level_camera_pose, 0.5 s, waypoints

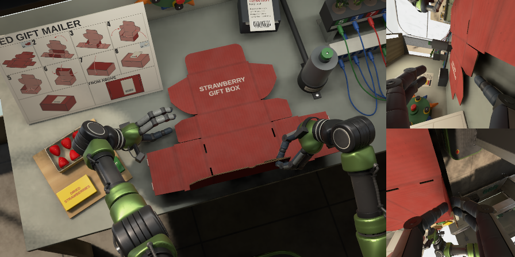R 236 1244 298, -52 78 -36, 17 -32 -93, 2, tips 0 -11 144, 12 6 143, -12 10 146. L -74 1295 419, 91 14 39, -9 99 -15, 91, tips 0 54 145, 12 -53 146, -12 -54 146. Base. Camera 2168, 0 95 30, 100 0 0
R559811325448578464517468407002t500500500i500500500m500500500 L482824355591514539491599485091t500500500i500500500m500500500 B500500500

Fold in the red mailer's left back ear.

R558802327450576458516461409000t500507498i500491496m500492497 L497824359591514539491598485092t500501500i500499500m500499500
